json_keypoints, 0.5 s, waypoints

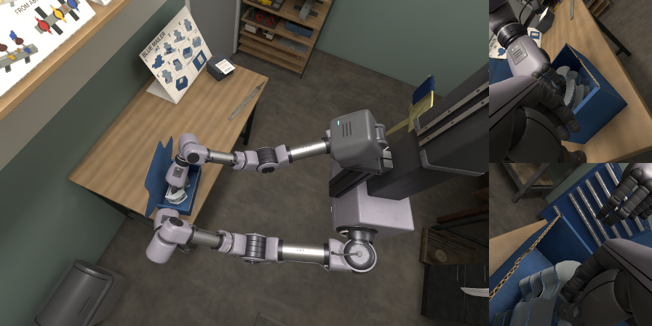R 710 -3 903, 28 -2 -96, 6 100 0, 2, tips 15 41 124, 21 54 126, 5 60 124, -12 43 56, -28 40 51. L 693 173 952, 28 -1 -96, 2 100 0, 21, tips 15 -29 124, 22 -65 125, 5 -65 125, -11 -40 66, -27 -38 60. Base. Camera 478 337 1940, -4 -43 -90, -99 -12 10
{"right": {"points": [675.6, -1.2, 1018.0, 709.0, -13.8, 903.0, 710.4, 7.6, 903.0], "thumb": [15.2, 40.5, 124.1], "index": [21.0, 54.2, 125.6], "middle": [5.0, 59.9, 123.6], "ring": [-11.8, 42.8, 55.9], "little": [-27.8, 40.2, 50.7]}, "left": {"points": [659.9, 173.9, 1067.2, 693.8, 193.6, 952.0, 693.1, 152.8, 952.0], "thumb": [14.6, -29.2, 124.0], "index": [22.1, -65.1, 124.9], "middle": [5.0, -64.9, 125.2], "ring": [-11.3, -39.9, 66.1], "little": [-27.0, -37.6, 59.7]}, "base": [0.0, 0.0, 0.000]}

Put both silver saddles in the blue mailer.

{"right": {"points": [675.6, -1.3, 1002.7, 709.3, -13.2, 887.7, 710.5, 6.7, 887.7], "thumb": [17.2, 58.0, 117.3], "index": [20.0, 43.8, 121.7], "middle": [5.0, 51.6, 119.3], "ring": [-11.6, 42.9, 55.9], "little": [-27.5, 39.9, 50.9]}, "left": {"points": [660.1, 173.9, 1067.3, 694.1, 193.7, 952.1, 693.4, 152.6, 952.2], "thumb": [14.6, -29.0, 124.1], "index": [22.0, -65.3, 124.9], "middle": [5.0, -65.1, 125.2], "ring": [-11.3, -40.0, 66.5], "little": [-27.1, -37.7, 60.1]}, "base": [-0.1, 0.0, 0.000]}
